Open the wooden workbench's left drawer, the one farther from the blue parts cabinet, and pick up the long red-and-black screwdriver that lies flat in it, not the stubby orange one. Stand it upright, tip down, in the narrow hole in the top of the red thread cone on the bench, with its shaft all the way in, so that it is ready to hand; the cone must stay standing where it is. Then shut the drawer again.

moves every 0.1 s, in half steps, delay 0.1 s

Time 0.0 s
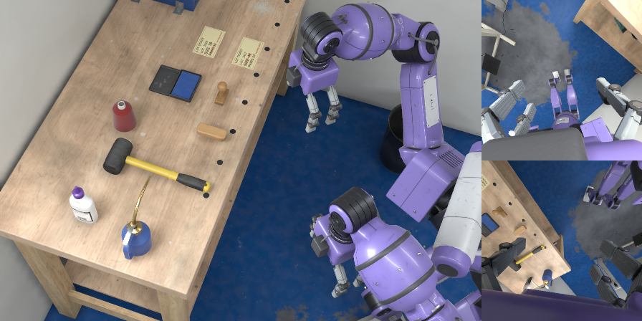C559 R554806479500600500544500410128e620786512 L565824385500600500456500590128e619789326

hold
R500504500 L500506500e489516496
R497516499e497514499 L498518501e471548492
R496532497e496530497 L497534499e462574490
R497546499e497542499 L496546497e460586491
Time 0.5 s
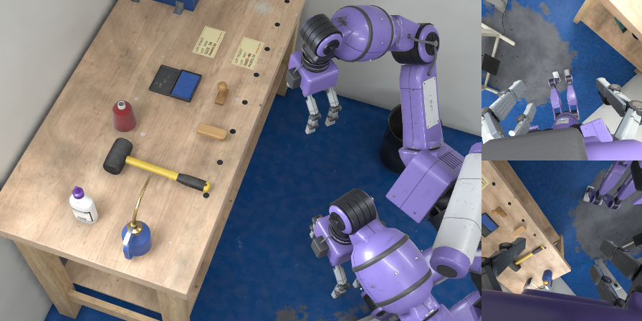C559 R554809479500600500544500410128e620787512 L565826386500600500456500590128e616793325

R498554501e497548504 L497554499501500497500e460590491
R500552500e497546504 L500554500e466580494
R499550498e496544502 L500550500e477564494
R496546497501500497500e492542497 L500542500e487550495
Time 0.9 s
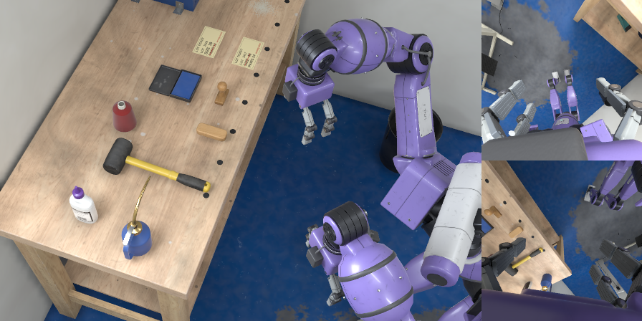C559 R553820479500600500544500410128e620797513 L565838385501600500455500590128e608812323

R491546495e486540494 L500540500e489542496
R488546493503500496500e484538490 L500538500e492540497
R486548494503500496500e481538489 L500538500e494540496
R485550492502500495500e481540489 L500538500e493540495
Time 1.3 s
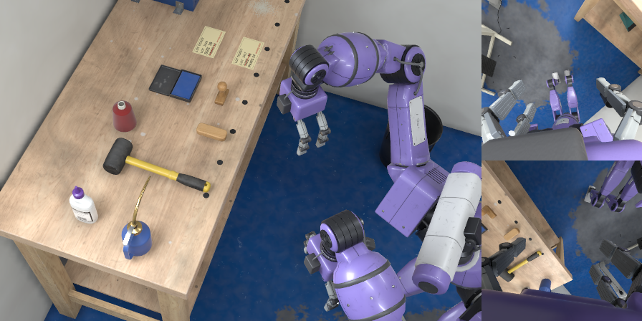C559 R551831478502600501544500410128e617806512 L565847385501600500456500590128e606822322

R486546494e483540488 L503532501e494536496
R491530495e488532490 L503518501499500503500e496526500
L503506501
hold
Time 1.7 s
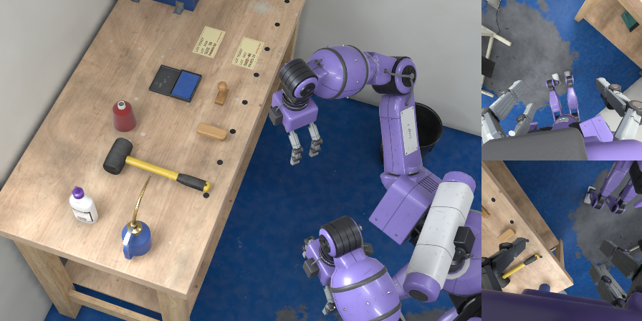C559 R549839476504600502545500410128e614814510 L565853385500600500455500590128e604830322

L503500501
hold
hold
L497506508503496496500
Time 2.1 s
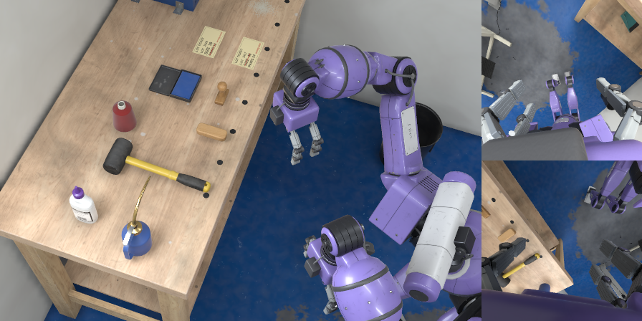C559 R549839476504600502544500410128e614815510 L565852385500600500456500590128e604830322

L496512520506492495500
L493524535514484493500
L489532550520478490500
L488538557522474487500
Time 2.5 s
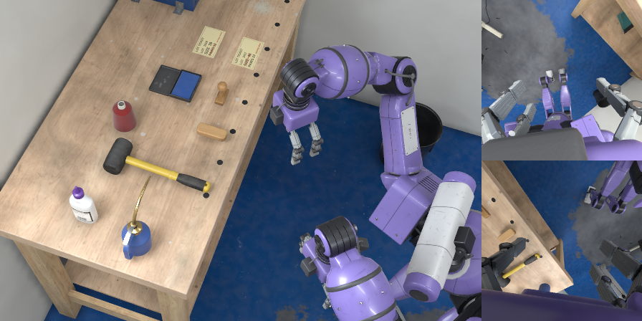C559 R549839476504600502544500410128e614815510 L564856391504600507447496585128e602832322

L489538559522472487500
L490538561523472489500
L488538562525472488500e486530498
L487540560525472488500
